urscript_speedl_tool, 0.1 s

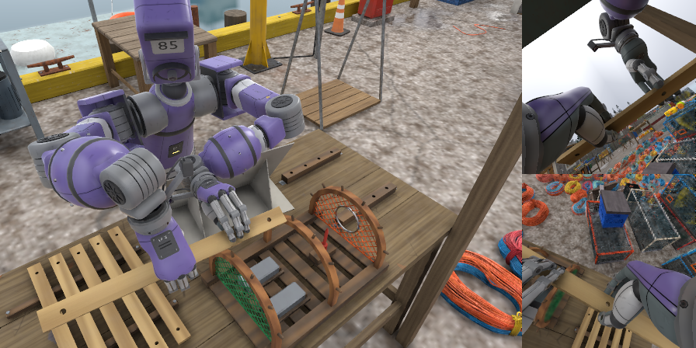R -137 573 432, -14 88 46, 49 47 -74, 31, tips 15 21 124, 22 67 125, 4 67 125, -12 67 122. L -43 575 497, 50 45 -74, -22 89 40, 7, tips 15 -34 124, 21 -55 126, 4 -56 125, -13 -56 122. Base. Camera 962, 1 64 77, 100 -2 0

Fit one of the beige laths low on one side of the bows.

speedl(in_tool([0.000, 0.000, 0.000, 0.00, 0.00, 0.00]), a=5) # right
rq_move(212) # right
set_thumb([0.000, 0.000, 0.000]) # right
set_index([0.000, 0.000, 0.000]) # right
set_middle([0.000, 0.000, 0.000]) # right
set_ring([0.000, 0.000, 0.000]) # right
speedl(in_tool([0.000, 0.000, 0.000, 0.00, 0.00, 0.00]), a=5) # left
rq_move(255) # left
set_thumb([-0.005, 0.028, 0.002]) # left
set_index([0.001, -0.025, -0.002]) # left
set_middle([0.000, 0.016, 0.001]) # left
set_ring([0.000, 0.016, 0.000]) # left
set_base([0.000, 0.000, 0.00])
